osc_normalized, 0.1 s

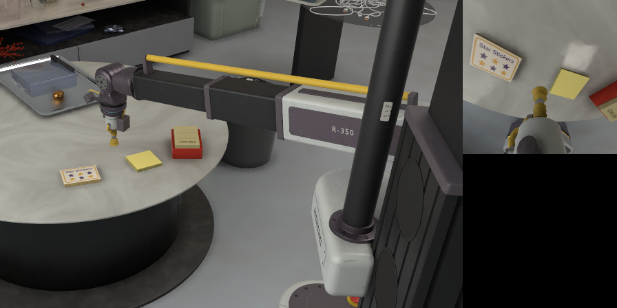R 538 682 77, 0 -1 -100, 92 -40 0, 40. Camera -885 429 935, 85 -4 -52, 0 -100 7

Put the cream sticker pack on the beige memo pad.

[-0.075, 0.115, -0.039, 0.000, 0.000, 0.000, -1.00]
